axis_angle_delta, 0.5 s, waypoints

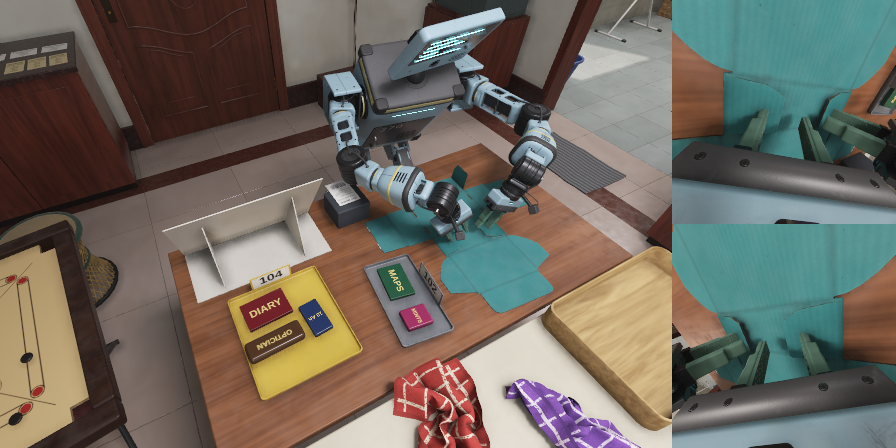R 669 -59 36, -4 46 -89, 8 -88 -47, 44. L 660 41 35, 4 -45 -89, 7 -89 45, 44. Base. Camera 1304 -646 916, -66 20 -73, 30 95 -2

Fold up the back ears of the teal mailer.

right position: -2.5 -5.6 4.3; rotation: -1.00 -0.08 0.00 14.7; gripper: 4.4
left position: -3.3 5.2 4.4; rotation: 1.00 0.10 0.00 14.4; gripper: 4.4
base: 0.0 0.0 0.0
